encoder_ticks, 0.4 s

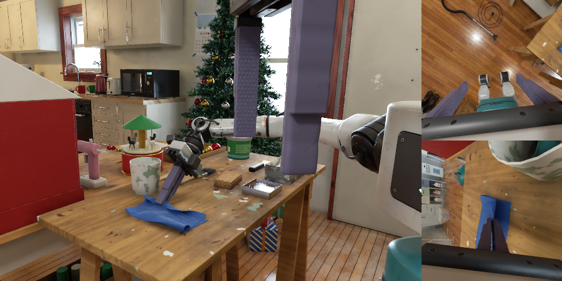R joints -28 87 24 68 -47 71 -168, 456 -561 28, 50 50 -71, -50 -50 -71, 4. L joints 148 5 -111 72 -31 98 -119, 373 -3 318, 0 0 -100, 0 -100 0, 128. Torso joints 212. Camera 475 271 375, -18 -96 -20, -98 18 2
1727,3033,2318,2817,1514,2857,132,4,3737,2101,785,2871,1693,3164,689,128,212

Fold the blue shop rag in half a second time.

1730,3036,2323,2824,1509,2857,144,24,3737,2101,785,2871,1693,3164,689,128,212
